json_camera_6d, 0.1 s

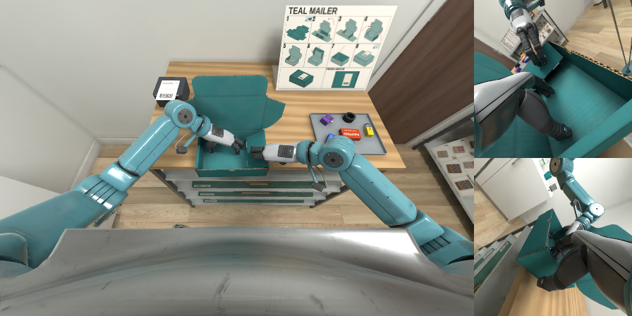R 95 -2 564, -19 8 98, -96 -21 -17, 55, tips 15 11 125, 22 83 125, 4 80 124. L -45 -25 617, 1 41 91, -100 0 1, 81, tips 15 2 124, 21 -94 125, 4 -94 125. Base. Head 0 62. Camera 548, 0 -47 -88
{"right": {"position": [0.095, -0.002, 0.564], "rotation": [-0.194, 0.974, -0.121, -0.963, -0.212, -0.168], "gripper": 0.055, "thumb": [0.015, 0.011, 0.125], "index": [0.022, 0.083, 0.125], "middle": [0.004, 0.080, 0.124]}, "left": {"position": [-0.045, -0.025, 0.617], "rotation": [-0.006, 0.914, -0.405, -1.000, -0.001, 0.013], "gripper": 0.081, "thumb": [0.015, 0.002, 0.124], "index": [0.021, -0.094, 0.125], "middle": [0.004, -0.094, 0.125]}, "base": [0.000, 0.000, 0.000], "head": [-0.001, 1.082]}

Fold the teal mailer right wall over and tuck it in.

{"right": {"position": [0.093, -0.023, 0.578], "rotation": [-0.112, 0.994, 0.005, -0.989, -0.111, -0.097], "gripper": 0.054, "thumb": [0.015, 0.012, 0.125], "index": [0.021, 0.083, 0.125], "middle": [0.004, 0.077, 0.125]}, "left": {"position": [-0.047, -0.019, 0.627], "rotation": [-0.007, 0.912, -0.410, -1.000, -0.007, 0.000], "gripper": 0.078, "thumb": [0.015, -0.001, 0.125], "index": [0.021, -0.094, 0.125], "middle": [0.004, -0.094, 0.125]}, "base": [0.000, 0.000, 0.000], "head": [-0.002, 1.082]}
